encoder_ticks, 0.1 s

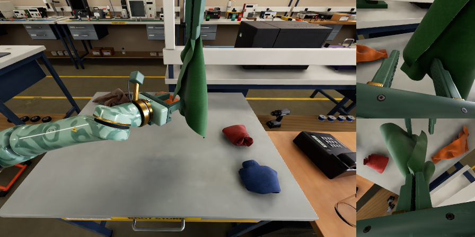R joints 136 8 -82 65 155 -137 -36, 543 -33 1206, 24 0 -97, 52 85 12, 3. L joints 81 39 -74 127 32 -61 79, 561 15 1012, 76 -60 -25, -62 -79 -1, 50. Torso joints 231. Base. Head 0 43. Camera 197 0 1269, 73 0 -68, 0 -100 0
3594,2138,1111,2789,3811,493,1639,3,2966,2497,1201,3489,2408,1357,2947,50,231,0,0,2048,2048,2538

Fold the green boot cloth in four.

3594,2138,1111,2789,3811,493,1640,0,2966,2496,1201,3488,2408,1358,2946,50,231,0,0,2048,2048,2539
